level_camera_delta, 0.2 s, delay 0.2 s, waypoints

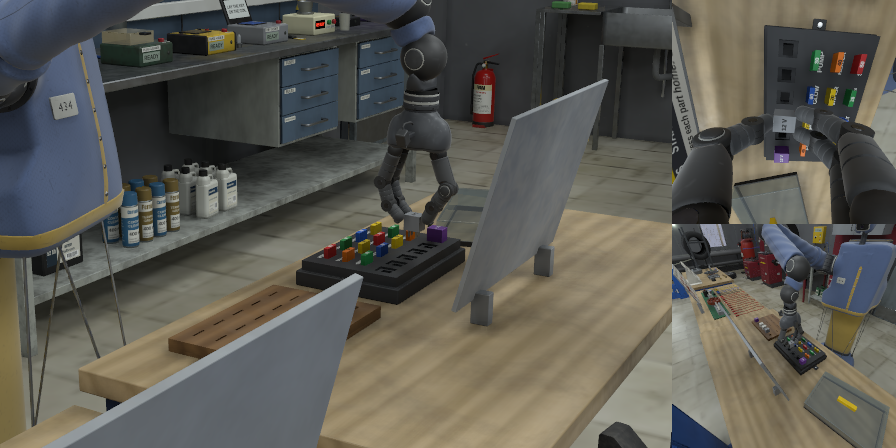R 139 502 1848, -3 100 1, -87 -3 50, 26, tips 0 -24 177, 15 24 178, -15 24 178. Base. Camera 624, 0 27 96, 100 -1 0

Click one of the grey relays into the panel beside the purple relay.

R521508541499501497486t500504499i500496499m500495499 B500500500
